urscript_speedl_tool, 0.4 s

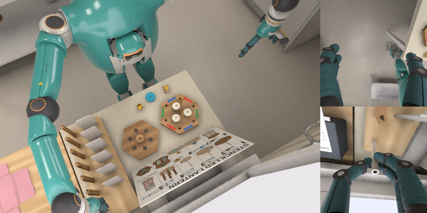R -243 888 -52, 10 99 -12, 75 0 66, 3, tips 0 -11 146, 12 8 147, -12 9 147. L 362 778 554, 0 100 0, -88 0 -47, 126, tips 0 75 145, 12 -74 147, -12 -74 147. Base. Camera 1885, -3 93 36, 100 3 0

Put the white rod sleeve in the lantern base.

speedl(in_tool([0.000, 0.087, -0.135, -0.07, 0.01, -0.48]), a=5) # right
rq_move(255) # right
set_thumb([0.000, 0.000, 0.000]) # right
set_index([0.000, -0.004, -0.001]) # right
set_middle([0.000, 0.000, 0.000]) # right
speedl(in_tool([0.000, 0.000, 0.000, 0.00, 0.00, 0.00]), a=5) # left
rq_move(0) # left
set_thumb([0.000, 0.000, 0.000]) # left
set_index([0.000, 0.000, 0.000]) # left
set_middle([0.000, 0.000, 0.000]) # left
set_base([0.000, 0.000, 0.000])
